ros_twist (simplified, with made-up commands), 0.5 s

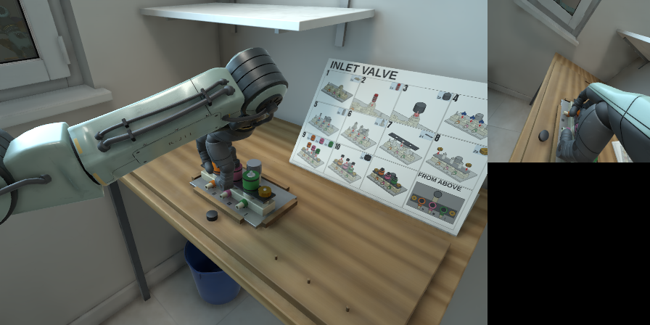R 335 -344 104, 2 1 -100, 93 35 2, 17, tips 22 31 129, 23 82 131, 8 53 89, -13 48 79. Base. Camera -176 -351 448, 85 -8 -52, -11 -99 -2

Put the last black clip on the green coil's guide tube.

twist: {linear: {x: -0.020, y: 0.020, z: -0.046}, angular: {x: 0.00, y: -0.02, z: 0.56}}
gripper: {position: 0.018}
thumb: {thumb_x: 0.000, thumb_y: 0.000, thumb_z: 0.000}
index: {index_x: 0.000, index_y: 0.000, index_z: 0.000}
middle: {middle_x: 0.000, middle_y: 0.000, middle_z: 0.000}
ring: {ring_x: 0.000, ring_y: 0.000, ring_z: 0.000}
cmd_vel: {linear: {x: 0.000, y: 0.000}, angular: {z: 0.000}}
